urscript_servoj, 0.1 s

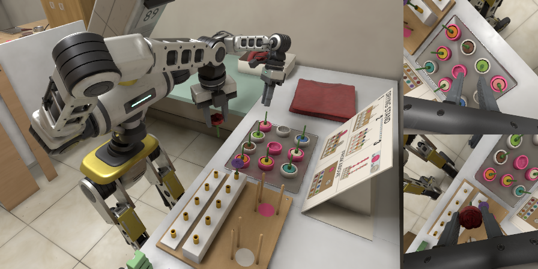R joints 135 1 -104 97 -44 68 -61, 304 100 1067, 0 13 -99, 56 82 11, 39. L joints 107 95 -93 110 -69 97 -123, 324 400 986, 2 -31 -95, -63 73 -25, 26. Torso joints 368. Base. Camera 655 -426 1489, -49 63 -60, 81 59 -4
servoj([2.3618, 0.0197, -1.8115, 1.6948, -0.7689, 1.1934, -1.0731]) # right
rq_move(165) # right
servoj([1.8615, 1.6566, -1.6311, 1.9172, -1.2092, 1.6858, -2.1382]) # left
rq_move(194) # left
set_torso([0.368])
set_base([0.000, 0.000, 0.0000])

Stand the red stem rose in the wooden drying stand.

servoj([2.3506, -0.1051, -1.8501, 1.6505, -0.7687, 1.2273, -1.0417]) # right
rq_move(179) # right
servoj([2.0262, 1.6942, -1.7861, 1.9292, -1.3684, 1.7633, -2.1665]) # left
set_base([0.000, 0.000, 0.0003])
